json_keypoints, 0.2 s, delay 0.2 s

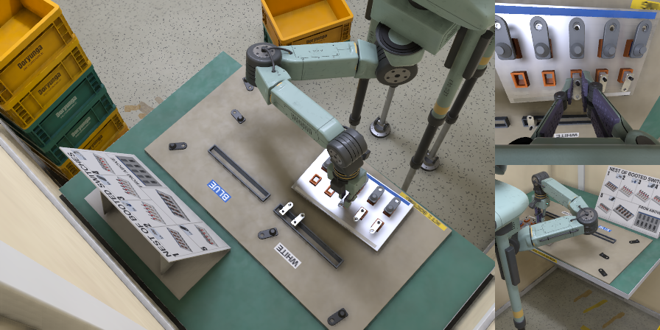R 584 129 68, 0 11 -99, -3 99 11, 13. Base. Camera 1084 375 1376, -27 -35 -90, -68 73 -8
{"arm": {"points": [584.0, 116.5, 187.3, 584.7, 112.9, 66.2, 583.9, 146.1, 69.9]}, "base": [0.0, 0.0, 0.000]}

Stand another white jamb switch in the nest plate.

{"arm": {"points": [578.5, 116.0, 184.7, 584.8, 115.7, 64.0, 583.9, 143.3, 67.1]}, "base": [-0.1, -0.1, 0.000]}
